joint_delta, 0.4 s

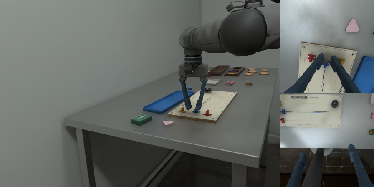R joints 115 37 -93 119 -102 111 -146, 400 -115 1118, 0 0 -100, 19 -98 0, 124. L joints 82 39 -88 96 -130 106 -66, 550 185 905, 0 0 -100, 100 1 0, 20. Camera 254 993 1181, 54 -81 -25, -84 -54 -6

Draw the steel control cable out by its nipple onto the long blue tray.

L478497509498484497505500
